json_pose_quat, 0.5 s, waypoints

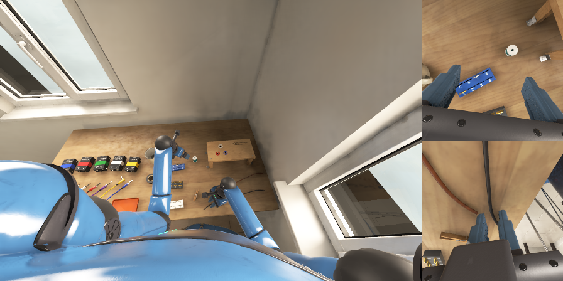R 298 39 788, -20 30 -93, -83 -56 0, 20. L 508 266 934, 36 -6 -93, -30 -95 -6, 94. Base. Camera 103 12 1652, 59 10 -80, 16 -99 0
{"right": {"position": [0.298, 0.039, 0.788], "rotation": [0.087, -0.868, 0.461, 0.161], "gripper": 0.020}, "left": {"position": [0.508, 0.266, 0.934], "rotation": [0.001, 0.971, -0.155, 0.184], "gripper": 0.094}, "base": [0.000, 0.000, 0.000]}

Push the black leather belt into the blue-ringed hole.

{"right": {"position": [0.297, 0.038, 0.776], "rotation": [0.085, -0.871, 0.455, 0.162], "gripper": 0.017}}
